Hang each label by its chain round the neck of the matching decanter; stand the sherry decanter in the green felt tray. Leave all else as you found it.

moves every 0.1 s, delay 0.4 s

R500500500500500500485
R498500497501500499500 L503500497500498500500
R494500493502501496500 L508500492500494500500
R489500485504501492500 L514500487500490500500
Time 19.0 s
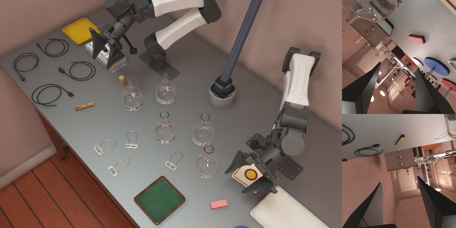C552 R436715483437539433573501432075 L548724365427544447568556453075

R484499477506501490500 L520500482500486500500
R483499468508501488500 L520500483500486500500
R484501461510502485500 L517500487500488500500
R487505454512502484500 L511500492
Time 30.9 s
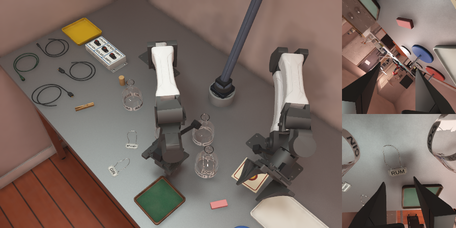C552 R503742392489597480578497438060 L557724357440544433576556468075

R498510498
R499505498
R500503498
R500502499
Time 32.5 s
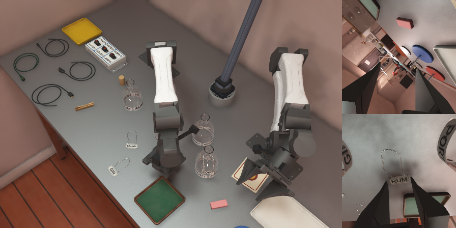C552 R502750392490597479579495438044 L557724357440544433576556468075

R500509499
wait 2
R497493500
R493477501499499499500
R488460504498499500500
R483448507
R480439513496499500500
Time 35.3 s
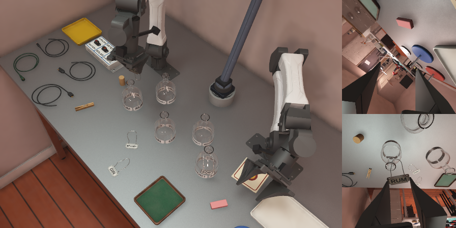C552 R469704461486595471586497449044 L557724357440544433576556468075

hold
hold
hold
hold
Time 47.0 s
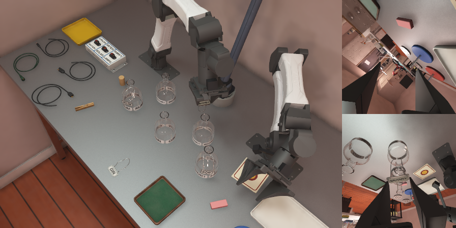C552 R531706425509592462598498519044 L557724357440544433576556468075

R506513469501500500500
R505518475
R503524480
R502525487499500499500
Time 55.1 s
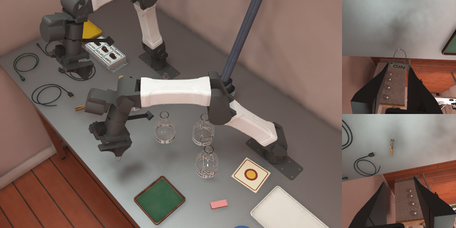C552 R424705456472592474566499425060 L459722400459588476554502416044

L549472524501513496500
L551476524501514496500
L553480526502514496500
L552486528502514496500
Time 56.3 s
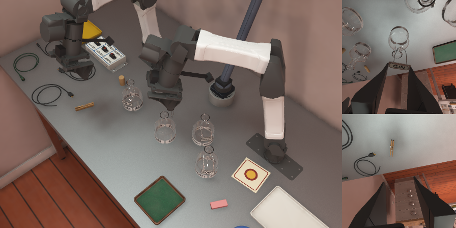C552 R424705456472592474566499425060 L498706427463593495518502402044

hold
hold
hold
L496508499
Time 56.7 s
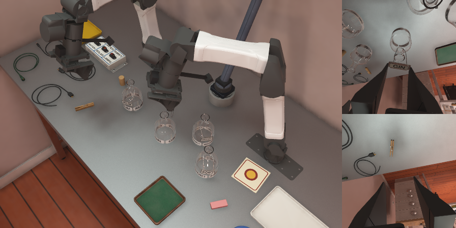C552 R424705456472592474566499425060 L498707428462593495518502402044

L490515497
L480517498500500502500
L470515498
L468515496500500499500
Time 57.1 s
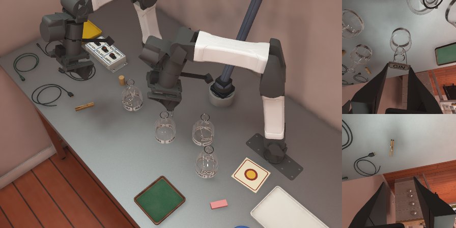C552 R424705456472592474566499425060 L497708427462593495518502402044

L469514495
L475520496500501499500
L481528497500501499500
L486532498
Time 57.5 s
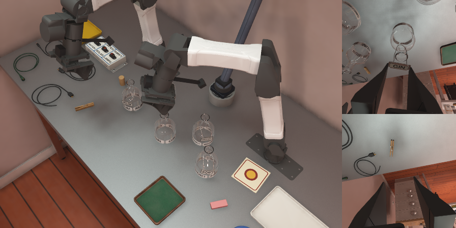C552 R424705456472592474566499425060 L489713427462592495518503402044

L492532498500500500500
L498530498
L500526498
L500518498
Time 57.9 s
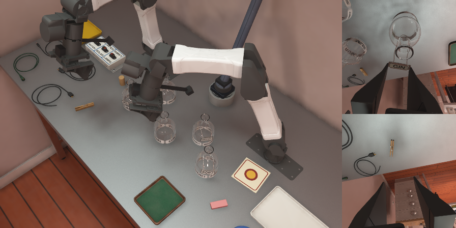C552 R424705456472592474566499425060 L482721426462592495518503402044

hold
hold
hold
L500507498500500499516
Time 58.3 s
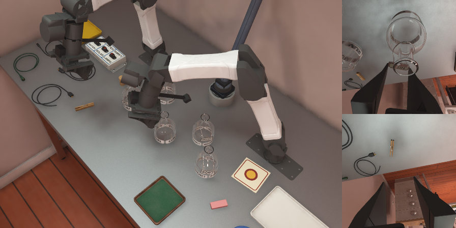C552 R424705456472592474566499425060 L482728426462592495518503402044

hold
hold
hold
hold
hold
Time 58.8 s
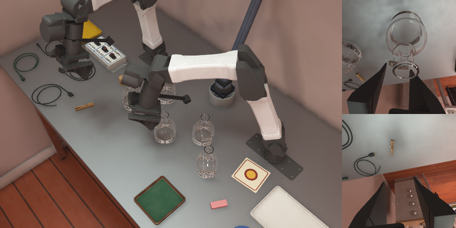C552 R424705456472592474566499425060 L482729426462592495518503402060

L496496499
L494486502500501499500
L493473512500504499500
L495468524500507500500
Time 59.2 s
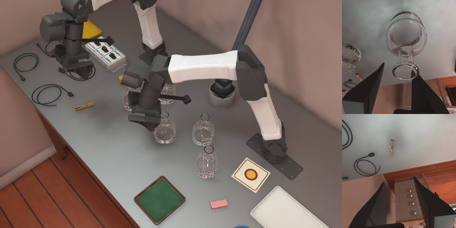C552 R424705456472592474566499425060 L482729426462592495518503402060

L501476540500512501500
L509489553500515502500
L516494556499516500500
L521490555499516500500
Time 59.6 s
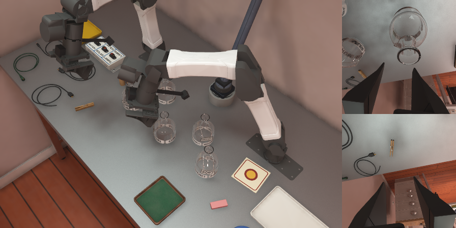C552 R424705456472592474566499425060 L479720429461592497515503401060

L522484551499516500500
L524482549499516501500
L525487546499515502500
L526494541499514502500
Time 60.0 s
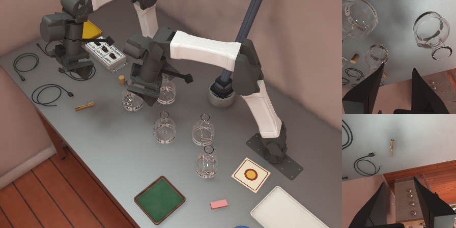C552 R424705456472592474566499425060 L484715449460591504496503400060

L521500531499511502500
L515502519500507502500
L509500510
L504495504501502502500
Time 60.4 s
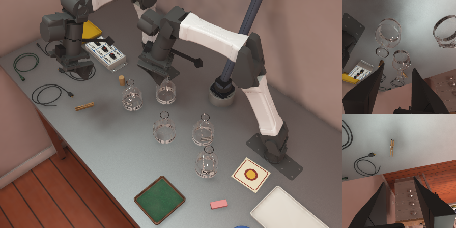C552 R424705456472592474566499425060 L493710467460591512477503403060

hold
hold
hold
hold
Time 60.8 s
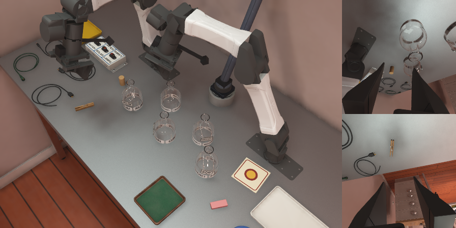C552 R424705456472592474566499425060 L497713472461591513472502404060

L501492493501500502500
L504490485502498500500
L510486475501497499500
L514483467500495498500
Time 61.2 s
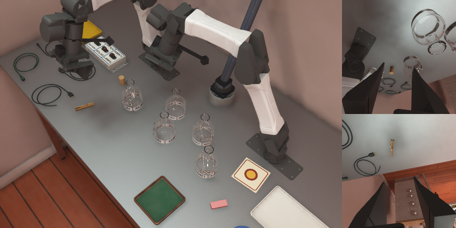C552 R424705456472592474566499425060 L497713472461591513472502404060

L516488464500494499500
L514496469501494500500
L512503477
L508505485501497500500
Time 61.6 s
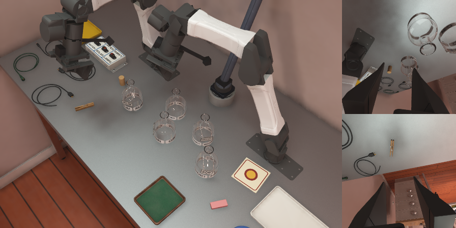C552 R424705456472592474566499425060 L500709465462591513475503403060

L504503492
L502500496
L501497498502499501500
hold
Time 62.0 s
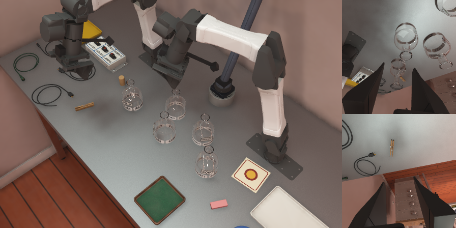C552 R424705456472592474566499425060 L504710456462592510481503402060

L499498499
L496507498500498500500
L493518496499496499500
L491530494498496498500
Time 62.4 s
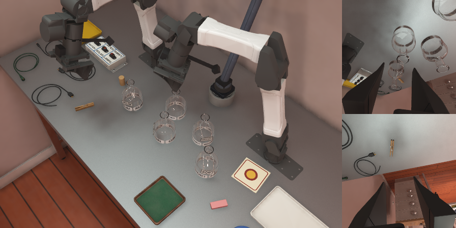C552 R424705456472592474566499425060 L505711455462592510481503402060

L490540494498496497500
L492539496
L495531497498498498500
L498518498
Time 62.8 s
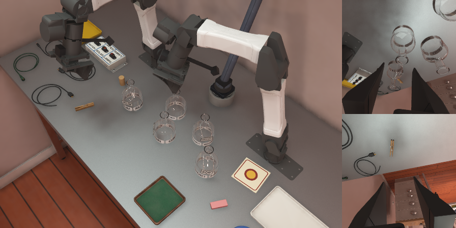C552 R424705456472592474566499425060 L503715454462592509483503401060

hold
hold
L499507498499499499494
hold
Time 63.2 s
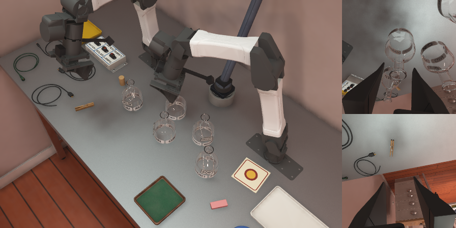C552 R424705456472592474566499425060 L501725453463593507485502401060

hold
L499506498499499499494
hold
L499506498499499500494
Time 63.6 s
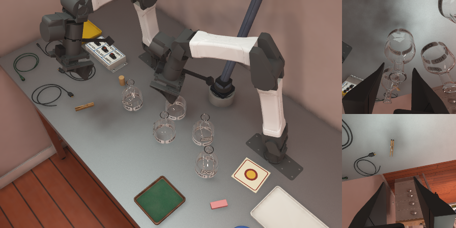C552 R424705456472592474566499425060 L501725453463593507485502401054

hold
L499506498499499499494
hold
L499504498499499499494
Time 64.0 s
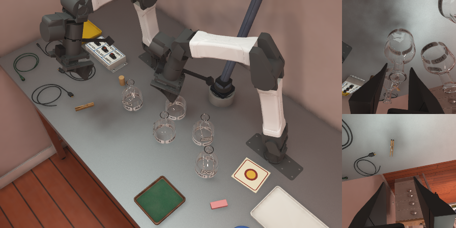C552 R424705456472592474566499425060 L501725453463593507485502401042

hold
L499504498499499499494
hold
L499504498499499499494
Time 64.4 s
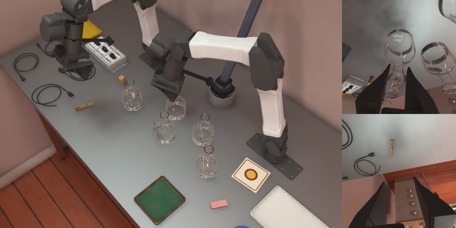C552 R424705456472592474566499425060 L501726453463593507485501401030

hold
L499504498499499499494
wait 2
L494488498500499501500
L489471497500499504500
L482454497501499507500
L478446496502499509500
L478441491502499510500
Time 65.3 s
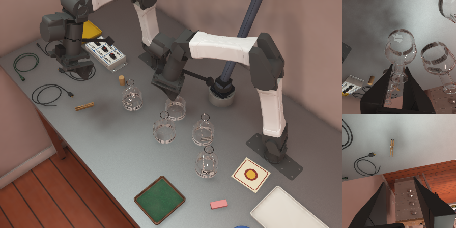C552 R424705456472592474566499425060 L501725453463593507485501401027

L480438485502498511500
L483438478502497512500
L485440472501497511500
L487448464501496509500
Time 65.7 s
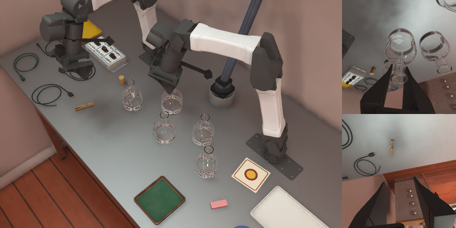C552 R424705456472592474566499425060 L496711452458590507486502401027

L487456457500496508500
L486470449499495505500
L485483444498494502500
L485501442498494498500
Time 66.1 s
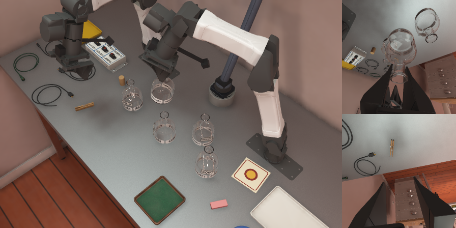C552 R424705456472592474566499425060 L491690444448585507489502401027

L487514442498494496500
L489521443499495495500
L489525444499495495500
L491528444500495495500
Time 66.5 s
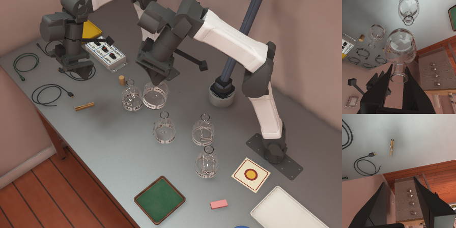C552 R424705456472592474566499425060 L487683424446584502497500400027

L494528446501495495500
L499529446501495495500
L502530446501495495500
L505532447502495495500
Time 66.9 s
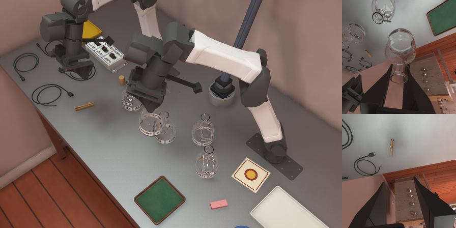C552 R424705456472592474566499425060 L484691403454589496504498400027

L507532450502495497500
L509528455502495499500
L511524460501496501500
L510513469500497503500
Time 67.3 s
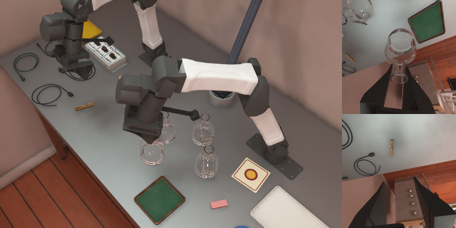C552 R424705456472592474566499425060 L485703383462592495511499401027

L507503479499498505500
L503493488
hold
hold
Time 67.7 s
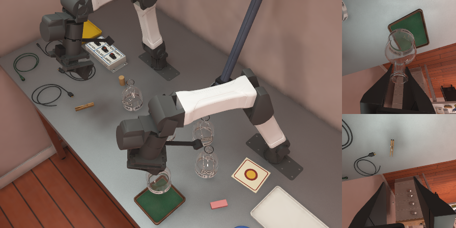C552 R424705456472592474566499425060 L489716367467594495518501402027

L499486500
hold
hold
L492498502500501503500
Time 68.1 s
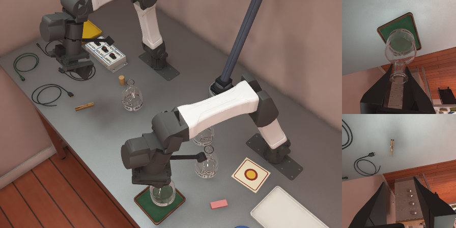C552 R424705456472592474566499425060 L491719363467594494520501402027

L487507503500501502500
L486514502
L486517502
L490516503
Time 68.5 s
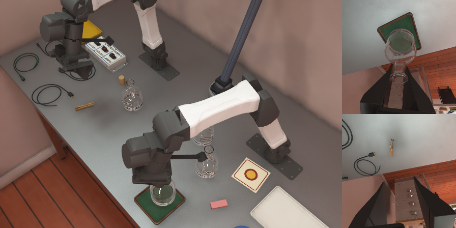C552 R424705456472592474566499425060 L491718363467594494519501402027

L495513503501500501500
L497511502
L497509502
L496505502500500502500
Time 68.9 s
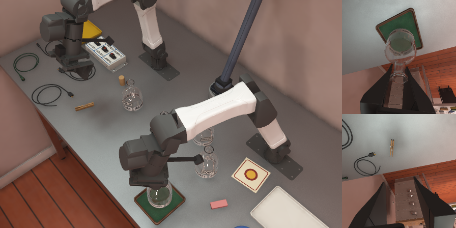C552 R424705456472592474566499425060 L488723364466594494519501402027

hold
hold
hold
L496504501500500501533
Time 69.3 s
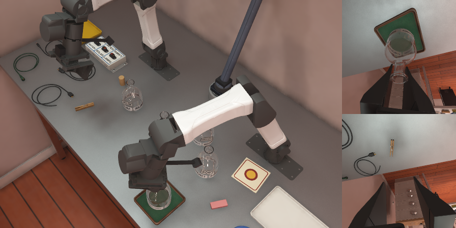C552 R424705456472592474566499425060 L488726364466594495519501402027

hold
hold
hold
L497504501
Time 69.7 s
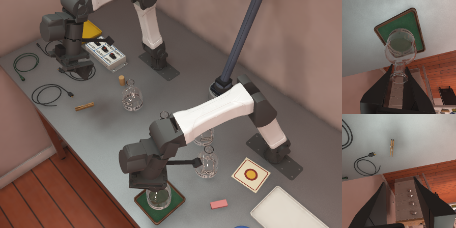C552 R424705456472592474566499425060 L488726364466594494518501402032

hold
hold
hold
L501487500500500502500
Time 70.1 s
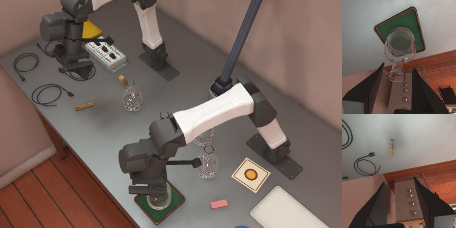C552 R424705456472592474566499425060 L487726364465593494518501402060

L505471499499500503500
L514457501
L524450501
L535455502499501502500
L540466504500500501500
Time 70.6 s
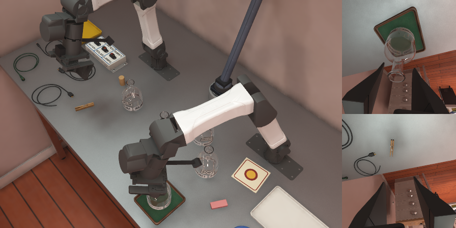C552 R424705456472592474566499425060 L489724364466594494519501402060

L536479504
L528489504501501499500
L516496503
L509499502
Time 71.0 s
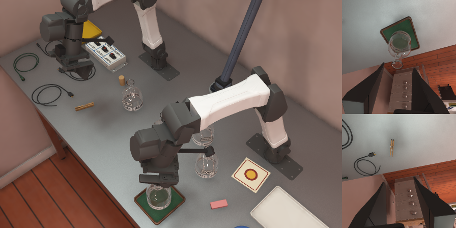C552 R424705456472592474566499425060 L499710364464593493519500402060

hold
L505497501500500500500
hold
hold
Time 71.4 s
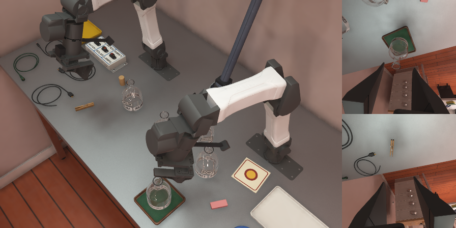C552 R424705456472592474566499425060 L505707365465594494518500402060

hold
hold
hold
hold
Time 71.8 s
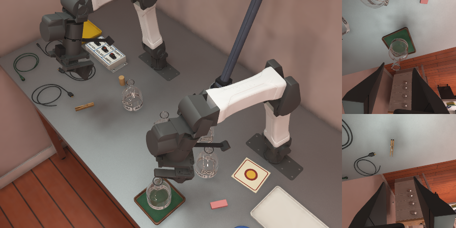C552 R424705456472592474566499425060 L505708365466594494518500402060

hold
hold
hold
hold
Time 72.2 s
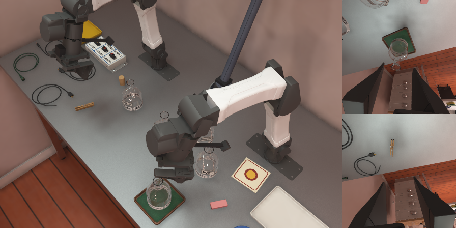C552 R424705456472592474566499425060 L505708365466594494518500402060

done
